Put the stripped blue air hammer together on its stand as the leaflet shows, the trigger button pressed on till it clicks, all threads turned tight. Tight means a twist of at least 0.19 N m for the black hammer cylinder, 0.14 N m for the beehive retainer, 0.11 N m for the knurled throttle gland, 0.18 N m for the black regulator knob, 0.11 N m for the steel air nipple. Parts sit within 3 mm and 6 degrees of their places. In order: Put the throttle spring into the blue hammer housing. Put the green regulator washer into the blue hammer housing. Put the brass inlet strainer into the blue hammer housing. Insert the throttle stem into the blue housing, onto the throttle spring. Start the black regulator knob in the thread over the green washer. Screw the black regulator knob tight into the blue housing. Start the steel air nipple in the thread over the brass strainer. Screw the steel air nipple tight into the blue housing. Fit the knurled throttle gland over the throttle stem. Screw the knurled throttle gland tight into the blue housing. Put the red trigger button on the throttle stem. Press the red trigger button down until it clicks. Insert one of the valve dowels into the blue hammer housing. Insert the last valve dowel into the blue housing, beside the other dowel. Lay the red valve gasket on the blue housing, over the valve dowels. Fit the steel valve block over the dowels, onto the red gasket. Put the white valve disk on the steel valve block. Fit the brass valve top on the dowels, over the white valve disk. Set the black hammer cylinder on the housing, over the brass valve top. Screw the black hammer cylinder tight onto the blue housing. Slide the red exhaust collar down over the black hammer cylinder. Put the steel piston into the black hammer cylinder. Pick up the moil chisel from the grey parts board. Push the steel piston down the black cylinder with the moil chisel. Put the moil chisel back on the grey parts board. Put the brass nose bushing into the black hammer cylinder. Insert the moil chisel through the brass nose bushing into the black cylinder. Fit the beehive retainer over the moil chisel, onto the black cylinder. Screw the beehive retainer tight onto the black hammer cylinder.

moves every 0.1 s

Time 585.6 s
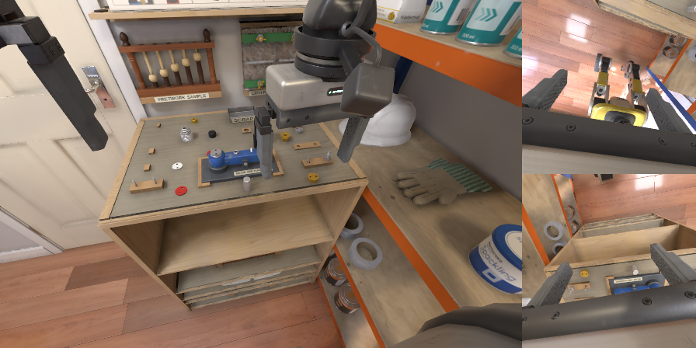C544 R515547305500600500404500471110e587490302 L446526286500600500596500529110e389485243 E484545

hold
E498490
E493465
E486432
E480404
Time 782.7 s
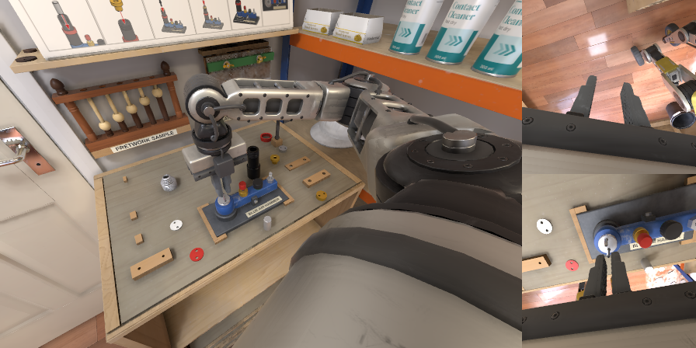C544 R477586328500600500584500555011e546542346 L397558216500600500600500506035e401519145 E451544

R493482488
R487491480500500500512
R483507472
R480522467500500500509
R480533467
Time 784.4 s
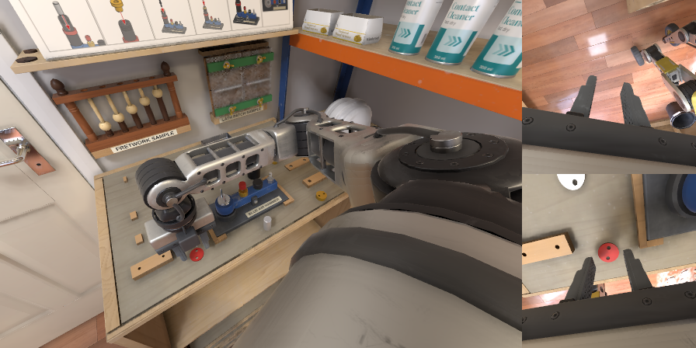C544 R462608303500600500584500555041e523556342 L397558216500600500600500506035e401519146 E451544

R499511500
R500512501
R500509501
R500505500
R500502499499500500500
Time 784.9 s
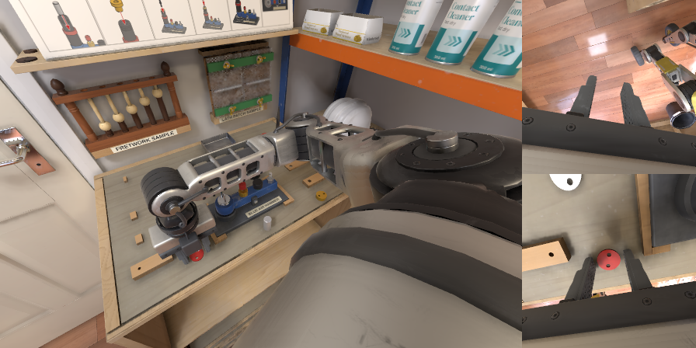C544 R462613303500600500584500555041e523558341 L397558216500600500600500506035e401519146 E451544

hold
hold
R500501500500500500485
hold
hold
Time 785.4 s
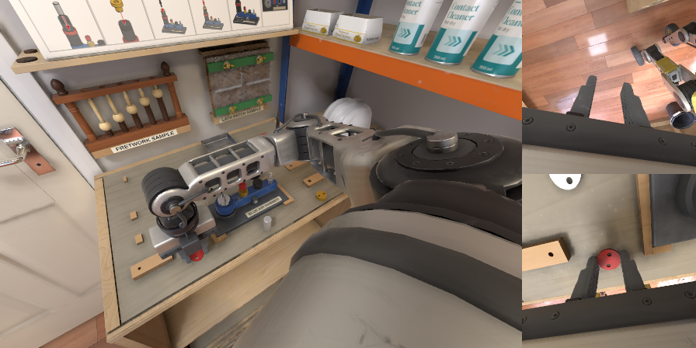C544 R462613303500600500584500555030e523558341 L397558216500600500600500506035e401519146 E451544

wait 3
R500495501
R501488503
R504477508500498500500
R507467513500495500500
R511461520500493500500
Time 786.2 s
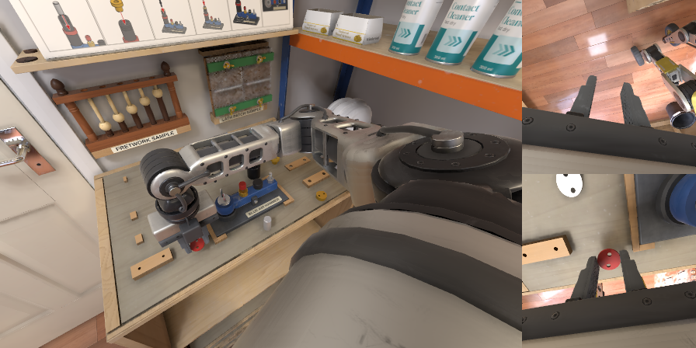C544 R463603306500600500582501558030e525554343 L397558216500600500600500506035e401519146 E451544

R514459526500491499500
R517461531500490499500
R518467535500489500500
R518479535500488500500
R517491532500489499500
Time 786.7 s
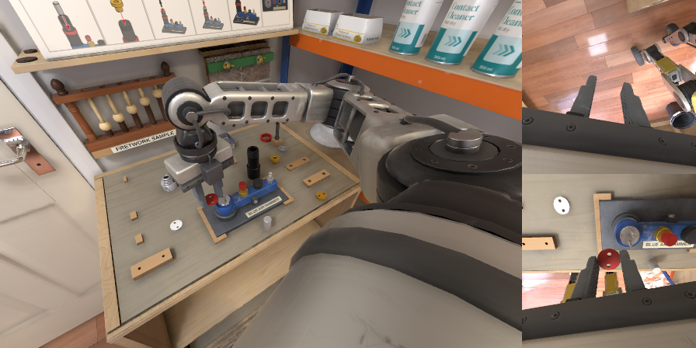C544 R471586322500600500571500571030e540542347 L397558216500600500600500506035e401519146 E451544

R512499522501493499500
R506504512501496500500
R502504505
hold
hold
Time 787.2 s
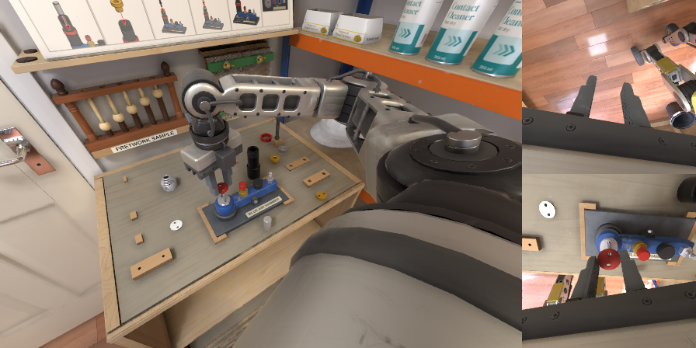C544 R476586330501600500563499577030e545541346 L397558216500600500600500506035e401519146 E451544

hold
R500502499500501500500
R499504500499502500500
R499505500499502500500
R500505500500502500500
R500505500
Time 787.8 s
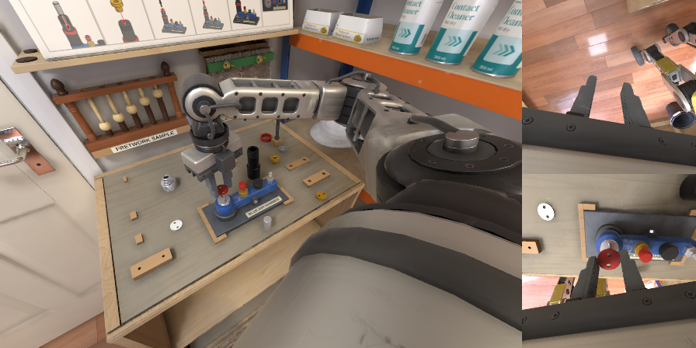C544 R475587330501600499565500576030e545541346 L397558216500600500600500506035e401519146 E451544

R500506500500501500500
R500506501
R500506500
R500506500500499500500
R500505500
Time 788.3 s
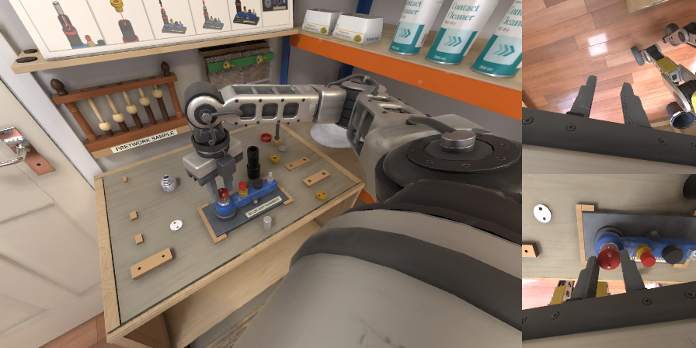C544 R475591330501600500566500575030e545542346 L397558216500600500600500506035e401519146 E451544

R500505500
R500506500500499500500
R500506500
R500505500
R500505500
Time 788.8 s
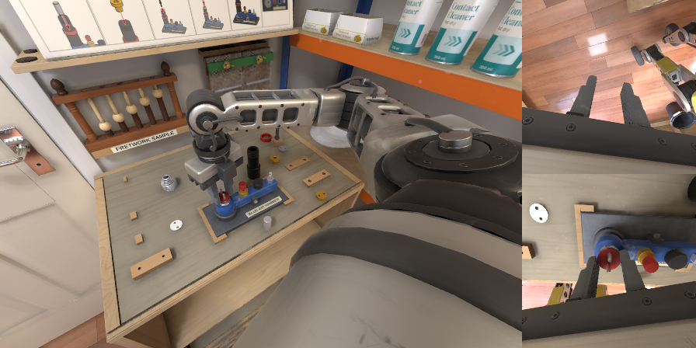C544 R475594330501600500565500576030e546543346 L397558216500600500600500506035e401519146 E451544

R500506500500499500500
R500504500
R500502500
hold
hold
R500501500500500500510
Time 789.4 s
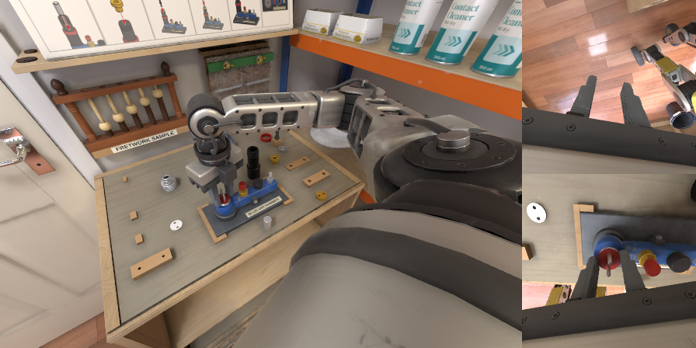C544 R475595330501600500564500577031e546544346 L397558216500600500600500506035e401519146 E451544

R500501500500500500507
hold
hold
R500496500
R500491500
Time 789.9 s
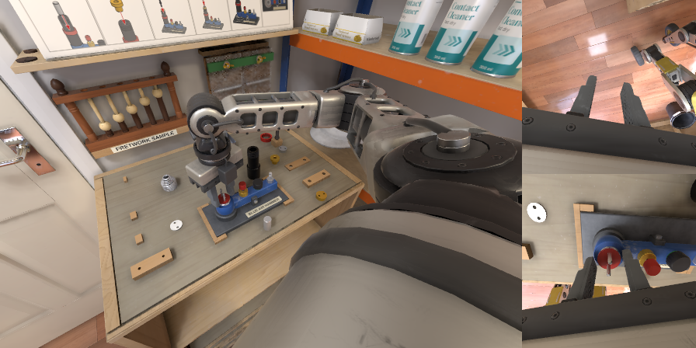C544 R476595330501600500564500577038e546544345 L397558216500600500600500506035e401519146 E451544

R502483504500501500500
R506475509500503501500
R512471519501507501500
R519472531501511501500
R524476541502514502500
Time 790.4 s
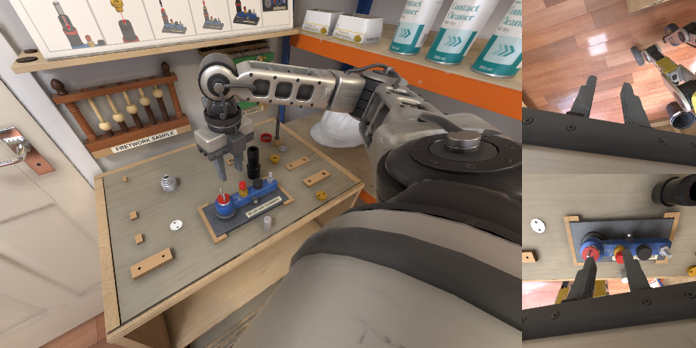C544 R482581341499600501573500568038e552538345 L397558216500600500600500506035e401519146 E451544

R528482546502515502500
R529489548502516501500
R530497549503517501500
R530505549503516501500
R530511549503516501500
